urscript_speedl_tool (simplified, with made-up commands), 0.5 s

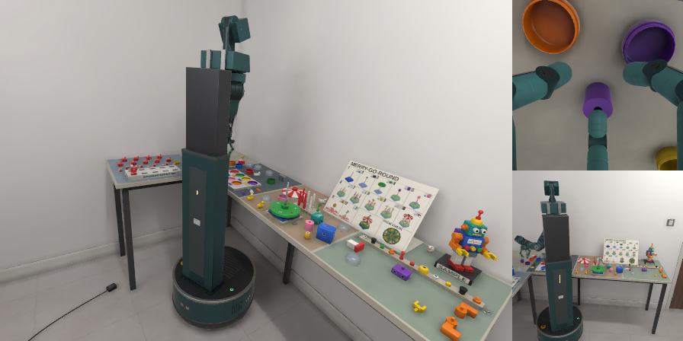R -197 514 1860, 1 100 -1, -97 0 -26, 50, tips 0 -34 153, 29 17 152, -28 16 153. Base. Camera 1391, 3 32 95, 100 -9 0

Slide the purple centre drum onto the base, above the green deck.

speedl(in_tool([-0.078, 0.050, 0.013, 0.00, 0.01, -0.10]), a=5)
rq_move(169)
set_thumb([0.000, 0.000, 0.000])
set_index([0.000, 0.000, 0.000])
set_middle([0.000, 0.000, 0.000])
set_base([0.000, 0.000, 0.000])
